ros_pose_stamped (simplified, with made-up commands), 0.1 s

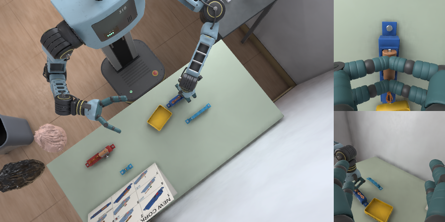R 424 -221 330, 74 67 -8, 67 -74 4, 112, tips 19 -66 131, 19 66 131, -19 66 131, -19 -66 131. L 481 94 40, 0 2 -100, 100 -2 0, 0, tips 19 5 107, 19 -5 108, -19 -5 107, -19 5 107. Base. Camera 625 -144 1221, -11 8 -99, 62 78 0
right_pose: {position: {x: 0.4240, y: -0.2213, z: 0.3305}, orientation: {x: -0.682, y: -0.277, z: -0.636, w: 0.231}}
right_gripper: {position: 0.1117}
right_thumb: {thumb_x: 0.0186, thumb_y: -0.0659, thumb_z: 0.1311}
right_index: {index_x: 0.0186, index_y: 0.0657, index_z: 0.1312}
right_middle: {middle_x: -0.0186, middle_y: 0.0657, middle_z: 0.1312}
right_ring: {ring_x: -0.0186, ring_y: -0.0657, ring_z: 0.1312}
left_pose: {position: {x: 0.4811, y: 0.0940, z: 0.0398}, orientation: {x: -0.716, y: -0.698, z: -0.008, w: 0.008}}
left_gripper: {position: 0.0000}
left_thumb: {thumb_x: 0.0186, thumb_y: 0.0045, thumb_z: 0.1070}
left_index: {index_x: 0.0186, index_y: -0.0046, index_z: 0.1076}
left_middle: {middle_x: -0.0186, middle_y: -0.0046, middle_z: 0.1072}
left_ring: {ring_x: -0.0186, ring_y: 0.0047, ring_z: 0.1071}
base: {forward: 0.0000, left: 0.0000, turn_left: 0.000}

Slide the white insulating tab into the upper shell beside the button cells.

right_pose: {position: {x: 0.4239, y: -0.2213, z: 0.3301}, orientation: {x: -0.682, y: -0.277, z: -0.636, w: 0.231}}
left_pose: {position: {x: 0.4812, y: 0.0942, z: 0.0423}, orientation: {x: -0.716, y: -0.698, z: -0.011, w: 0.010}}
left_thumb: {thumb_x: 0.0185, thumb_y: -0.0067, thumb_z: 0.0972}
left_index: {index_x: 0.0186, index_y: 0.0133, index_z: 0.0894}
left_middle: {middle_x: -0.0186, middle_y: 0.0123, middle_z: 0.0910}
left_ring: {ring_x: -0.0186, ring_y: -0.0133, ring_z: 0.0900}
base: {forward: 0.0001, left: 0.0000, turn_left: 0.000}
